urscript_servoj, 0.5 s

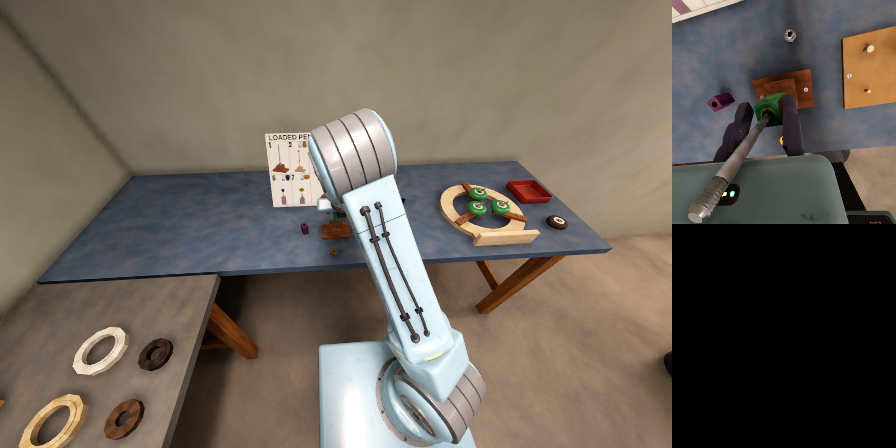R joints -37 35 -28 114 52 11 142, 596 126 940, 49 0 -87, 0 -100 0, 36. Torso joints 521. Camera 19 179 1507, 67 -5 -74, -7 -100 0
servoj([-0.6396, 0.6099, -0.4856, 1.9941, 0.9107, 0.1841, 2.4783])
rq_move(126)
set_torso([0.521])

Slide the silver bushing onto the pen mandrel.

servoj([-0.8393, 0.5274, -0.7259, 2.0246, 0.7669, 0.3297, 2.5585])
